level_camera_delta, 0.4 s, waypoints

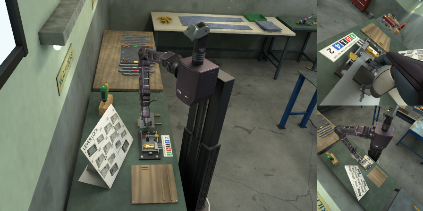R 10 1189 1469, 7 100 -1, 7 -1 -100, 33, tips 13 17 104, 20 63 105, 5 62 105, -9 35 48, -18 34 43. Base. Camera 1270, 4 58 81, 100 -7 0

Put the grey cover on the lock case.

R509503430501499503485t502532489i498483496m500484495r500500500l500501499 B500500500
